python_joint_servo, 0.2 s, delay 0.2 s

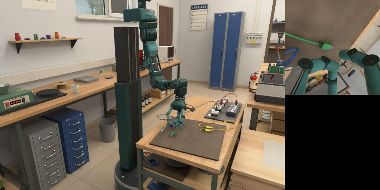R joints 30 15 91 0 -107 54, 426 -284 71, 7 -64 -76, 8 -76 64, 19, tips 0 5 135, 20 12 152, -21 12 152. Torso joints 775. Base. Camera 861 -1283 593, -52 80 -30, 84 54 -2
arm.servo_j([0.515, 0.269, 1.596, -0.003, -1.864, 0.948])
arm.gripper.move(0.019)
arm.move_thumb(0.000, 0.005, 0.135)
arm.move_index(0.020, 0.012, 0.152)
arm.move_middle(-0.021, 0.012, 0.152)
torso.move(0.775)
base.move(0.000, 0.000, 0.000)

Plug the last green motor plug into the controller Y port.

arm.servo_j([0.515, 0.271, 1.572, -0.001, -1.839, 0.958])
arm.move_thumb(0.000, 0.005, 0.136)
